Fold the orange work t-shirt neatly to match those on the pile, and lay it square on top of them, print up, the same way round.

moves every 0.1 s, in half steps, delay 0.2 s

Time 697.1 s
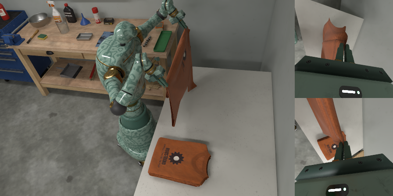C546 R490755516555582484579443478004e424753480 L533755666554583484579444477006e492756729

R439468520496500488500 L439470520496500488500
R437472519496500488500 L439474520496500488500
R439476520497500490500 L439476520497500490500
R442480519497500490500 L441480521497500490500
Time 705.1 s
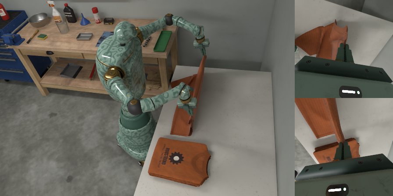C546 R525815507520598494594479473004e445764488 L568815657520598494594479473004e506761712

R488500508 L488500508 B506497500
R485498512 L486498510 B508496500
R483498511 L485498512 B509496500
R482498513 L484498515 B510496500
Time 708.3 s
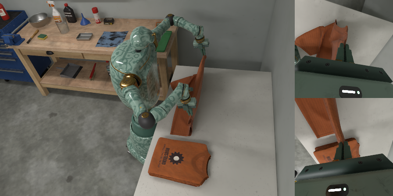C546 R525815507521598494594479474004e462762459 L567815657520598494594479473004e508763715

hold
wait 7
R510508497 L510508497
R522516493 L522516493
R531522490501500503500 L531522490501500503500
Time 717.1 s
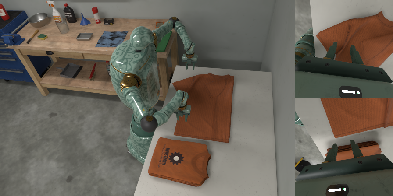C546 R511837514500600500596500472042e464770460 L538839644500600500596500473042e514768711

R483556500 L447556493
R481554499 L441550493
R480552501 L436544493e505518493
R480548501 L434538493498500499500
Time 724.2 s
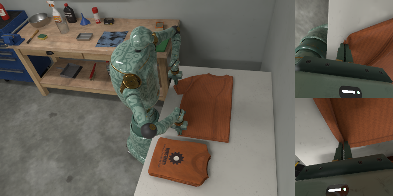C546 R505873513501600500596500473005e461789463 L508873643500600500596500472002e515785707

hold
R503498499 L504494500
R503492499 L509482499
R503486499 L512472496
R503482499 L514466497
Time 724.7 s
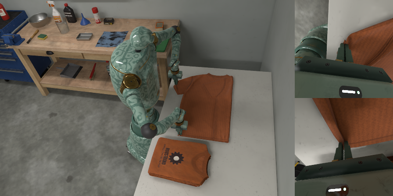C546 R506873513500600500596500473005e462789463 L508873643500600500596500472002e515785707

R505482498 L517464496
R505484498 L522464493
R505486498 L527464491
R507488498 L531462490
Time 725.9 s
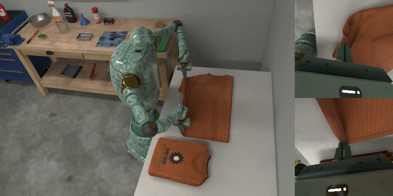C546 R510864511500600500596500473005e463785462 L528849637500600500596500472002e520773706

R512490496 L541462487
R512488496 L543464488
R511488498 L540466489
R512488496 L538466489
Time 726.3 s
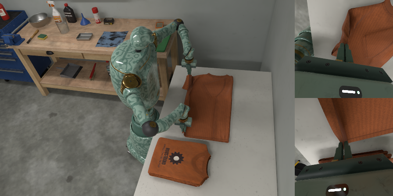C546 R513862510500600500596500473005e464784462 L537841635500600500596500472002e522769704

R510490495 L538468491
R510490497 L536472490
R511490498 L533474491
R511492498 L529476491
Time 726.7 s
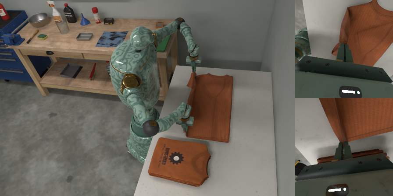C546 R515859510500600500596500473005e465782462 L546834632500600500596500472002e525766701

R510492497 L524480492
R508494496 L522482493
L514490497
L504496500
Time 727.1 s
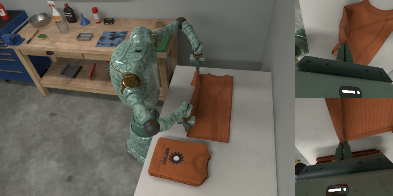C546 R518857509500600500596500473005e466782463 L552829630500600500596500472002e527763698

hold
hold
hold
hold
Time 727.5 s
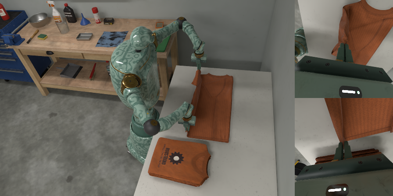C546 R518857509500600500596500473005e466782463 L554827630500600500596500472002e528763697

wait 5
R500498500 L500500500
R503500499 L510506497
R508502496 L522514493
R512506496 L531518492
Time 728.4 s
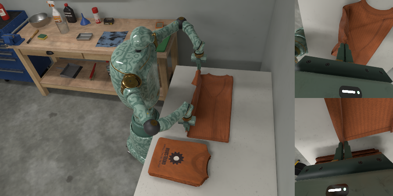C546 R518857509500600500596500473005e466782463 L554828630500600500596500472002e528763697

R512506496 L536520490
R511506498 L536524490
R512506496 L538528489
R515508495 L541530487
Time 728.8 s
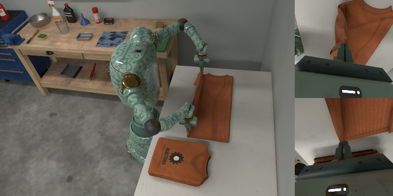C546 R521858508500600500596500473005e467782464 L560831628499600500596501472002e531765694

R515510495 L543534488
R512510496 L543536488
R510510497 L543536488
R510510497 L543538486
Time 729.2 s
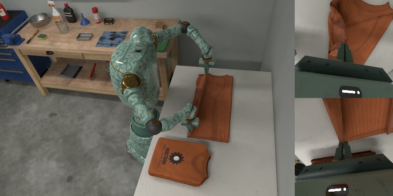C546 R524860507500600500596500473005e469783465 L569838626499600500596501472002e534769688

R508512496 L541542487
R508512496 L541542487
R507512498 L540544489e512520462
R507512498 L536544488
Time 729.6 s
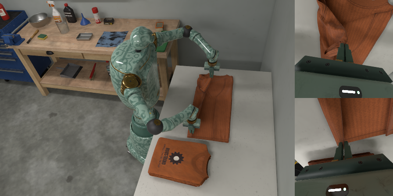C546 R526863506500600500596500473005e470785466 L578847623499600500596501472002e538774681

R504512500 L534542489
R503512499 L531542490
R503512499 L531540492
R503512499 L526538493
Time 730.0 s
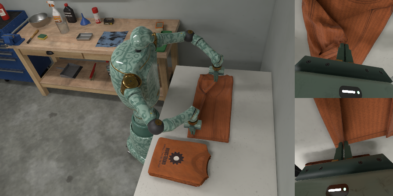C546 R527866506500600500596500473005e472786467 L587857621499600500596501472002e540779672

R503510499 L522536493
R500508500 L519532494
R500506500 L517526496
R500504500 L510514497
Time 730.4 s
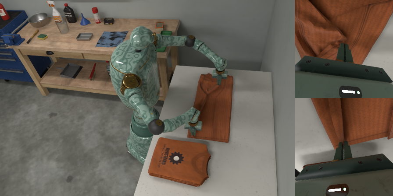C546 R528868506500600500596500473005e472788468 L593865619500600500596500472002e541785664

hold
hold
hold
hold
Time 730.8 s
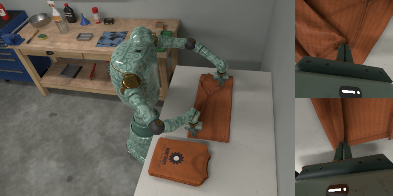C546 R528869506500600500596500473005e472788468 L595869619500600500596500472002e541788660

L503500499
L507502498
R500500500 L510502497
R500502500 L510502495
L510502495
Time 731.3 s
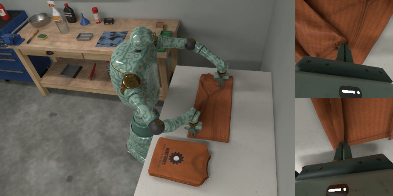C546 R528869506500600500596500473005e472788468 L596869618500600500596500472002e541788659

L509502499
R500500500 L504502500
hold
hold
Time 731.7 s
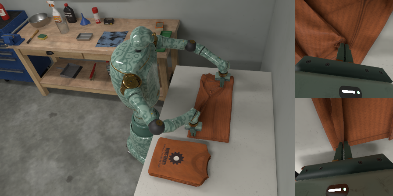C546 R528870506500600500596500473005e472788468 L598870618500600500596500472002e541789655

hold
hold
R502498501 L503496499500500500510
R504496500500500500510 L504494500500500500513
R507494498 L507494498
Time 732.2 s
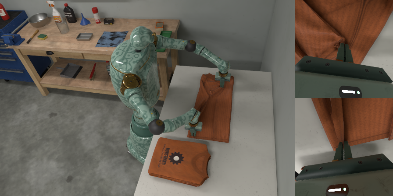C546 R528870506500600500596500473005e472788468 L598870618500600500596500472002e541789655

R507494498500500500515 L505496498500500500507
R505494498 L505494498
R505494498500500500508 L505494498500500500508
R505494498 L505494498
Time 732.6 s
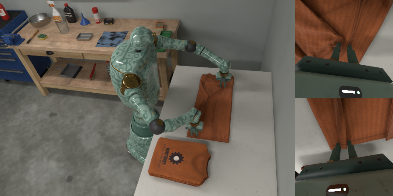C546 R530869505500600500596500473022e473788468 L599869617500600500596500472022e541789653

R507494498 L505494498
hold
hold
hold
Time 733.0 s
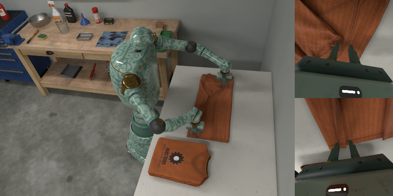C546 R531868505500600500596500473030e474788469 L601868617500600500596500472030e541789651

hold
R503480497500500500508 L502480501500500500508
R508460496500500500520 L504460501500500500520
R510444497e507466494 L504444501
R511436498 L501436503
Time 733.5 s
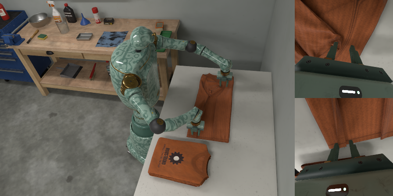C546 R532865505500600500596500473047e474787469 L601865617500600500596500472050e542788652

R511428498 L499428502
R510424502 L494424504e506454530
R509420503 L486422508e503450537
R509420505 L481420510
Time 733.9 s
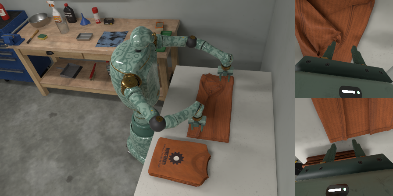C546 R535851504500600500596500473050e475780467 L601851617500600500596500472050e543781657

R509420505 L476420512500500500500
R510424508 L474424514
R509428510 L469428514
R507434509 L468434516
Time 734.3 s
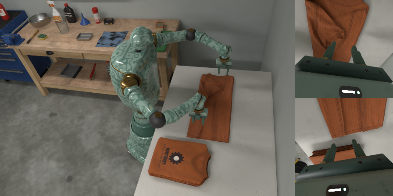C546 R537834505500600501596500473050e476771466 L597834619501600500596499472050e543771666

R505444508 L471444515
R504454508 L474454512
R502474505 L485474507
hold
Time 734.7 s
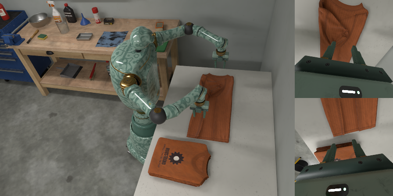C546 R538821507500600501596500473050e477763467 L591821622501600500596499472050e541763674

hold
L498500499
L497498501
hold
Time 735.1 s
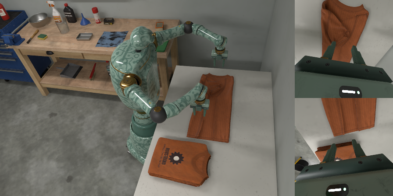C546 R539819508500600501596500473050e478762468 L590819623500600500596500472050e540761676

hold
L490510498500490500500
L482520497500482500500
L475528497500476500500
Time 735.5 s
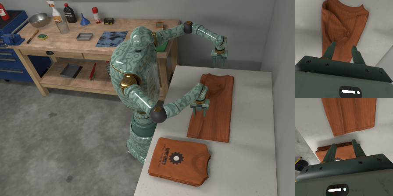C546 R539819508500600501596500473050e478762468 L589819623500600500596500473050e540761676

L473534498500472500500
L473542498500468500500
L474548497500466500500
L474552495500464500500e499512504
